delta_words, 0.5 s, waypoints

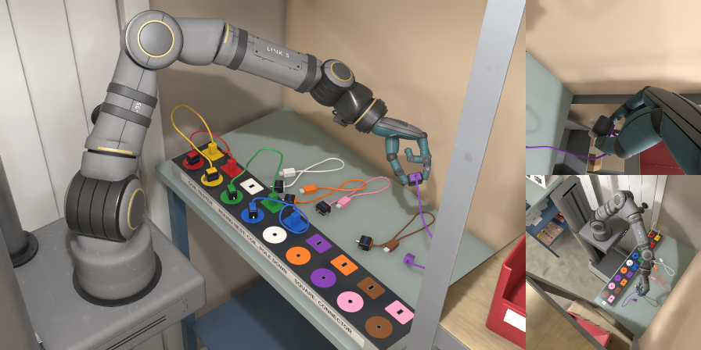R 270 783 924, 23 77 -60, 97 -20 12, 12, tips 13 22 104, 13 56 105, 5 37 55. Base. Camera 1838, 1 65 76, 100 -1 0

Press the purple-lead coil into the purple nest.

R left 41 down 31 near 26 tipnear 2 cw 23 tipleft 7 close 12t500505499i501496499m500500501 B500500500
